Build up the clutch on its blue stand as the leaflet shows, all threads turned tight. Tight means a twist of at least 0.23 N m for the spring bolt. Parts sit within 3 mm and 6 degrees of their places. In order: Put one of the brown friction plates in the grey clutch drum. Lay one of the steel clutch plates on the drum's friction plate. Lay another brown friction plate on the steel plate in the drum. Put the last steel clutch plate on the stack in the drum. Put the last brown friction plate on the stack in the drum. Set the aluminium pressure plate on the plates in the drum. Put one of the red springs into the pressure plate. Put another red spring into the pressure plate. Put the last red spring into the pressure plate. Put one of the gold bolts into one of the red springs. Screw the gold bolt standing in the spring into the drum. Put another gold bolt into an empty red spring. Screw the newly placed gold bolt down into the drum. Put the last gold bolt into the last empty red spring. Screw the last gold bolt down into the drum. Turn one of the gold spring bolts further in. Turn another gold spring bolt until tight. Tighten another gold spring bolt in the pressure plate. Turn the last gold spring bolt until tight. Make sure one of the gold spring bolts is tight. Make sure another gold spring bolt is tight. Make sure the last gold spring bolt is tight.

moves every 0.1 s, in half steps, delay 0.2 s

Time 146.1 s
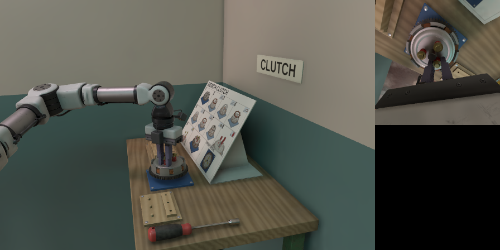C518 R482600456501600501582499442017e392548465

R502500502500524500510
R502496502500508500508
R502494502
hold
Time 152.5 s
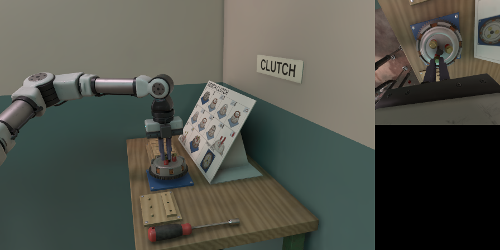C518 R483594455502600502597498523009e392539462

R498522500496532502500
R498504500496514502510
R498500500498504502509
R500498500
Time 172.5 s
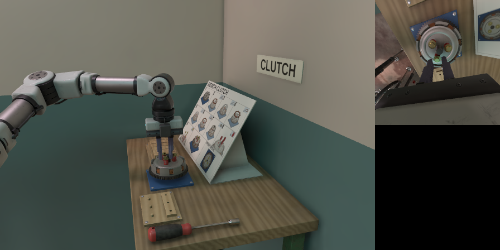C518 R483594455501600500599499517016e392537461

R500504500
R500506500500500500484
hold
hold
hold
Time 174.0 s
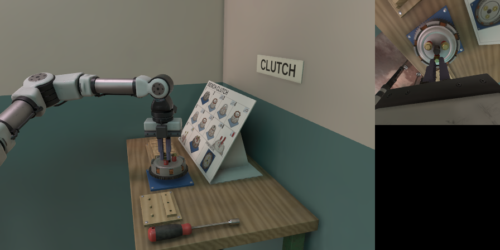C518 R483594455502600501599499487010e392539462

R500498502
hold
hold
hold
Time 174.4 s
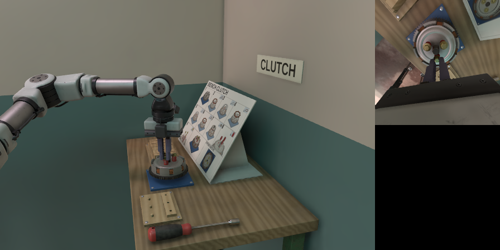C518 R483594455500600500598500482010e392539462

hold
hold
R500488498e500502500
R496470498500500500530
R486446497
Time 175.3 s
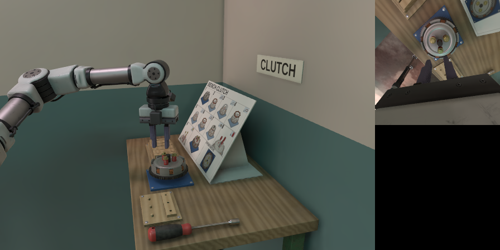C518 R480584455501600500598500482030e389535461

R445468488
R468484494
hold
hold
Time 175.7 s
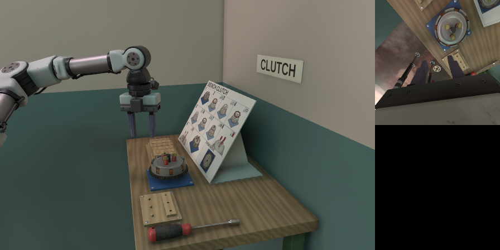C518 R467574452501600501598499482049e377530459

hold
hold
hold
hold
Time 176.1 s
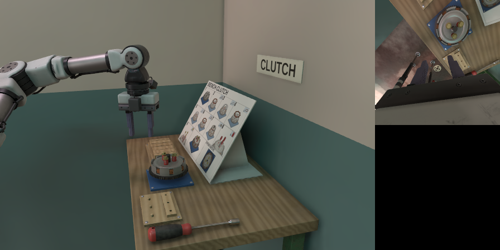C518 R466573452500600500598500482049e376530458

hold
hold
hold
hold
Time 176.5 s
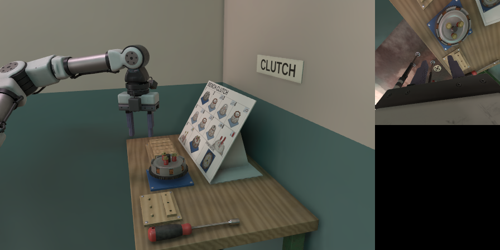C518 R466573452500600500598500482049e376530458

hold
hold
hold
hold
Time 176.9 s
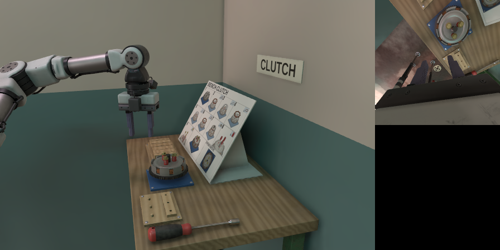C518 R466573452500600500598500482049e376530458

done
